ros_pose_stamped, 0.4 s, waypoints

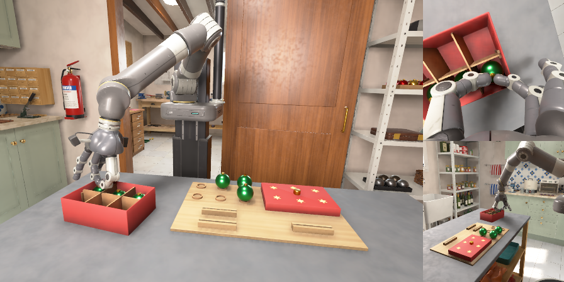R 661 -66 68, 15 -17 -97, -47 -88 8, 3, tips 0 -16 158, 30 95 175, 0 10 160, -30 108 170. Camera 1202 390 370, -95 -20 -24, -21 98 3
pose: {position: {x: 0.6615, y: -0.0658, z: 0.0679}, orientation: {x: 0.965, y: -0.238, z: 0.093, w: 0.063}}
gripper: {position: 0.0030}
thumb: {thumb_x: 0.0000, thumb_y: -0.0160, thumb_z: 0.1583}
index: {index_x: 0.0303, index_y: 0.0953, index_z: 0.1755}
middle: {middle_x: 0.0000, middle_y: 0.0102, middle_z: 0.1605}
ring: {ring_x: -0.0303, ring_y: 0.1081, ring_z: 0.1702}

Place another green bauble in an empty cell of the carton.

pose: {position: {x: 0.6615, y: -0.0657, z: 0.0745}, orientation: {x: 0.964, y: -0.240, z: 0.091, w: 0.064}}
gripper: {position: 0.0075}
thumb: {thumb_x: 0.0000, thumb_y: -0.0192, thumb_z: 0.1583}
index: {index_x: 0.0303, index_y: 0.0953, index_z: 0.1754}
middle: {middle_x: 0.0000, middle_y: 0.0133, middle_z: 0.1605}
ring: {ring_x: -0.0303, ring_y: 0.1083, ring_z: 0.1704}
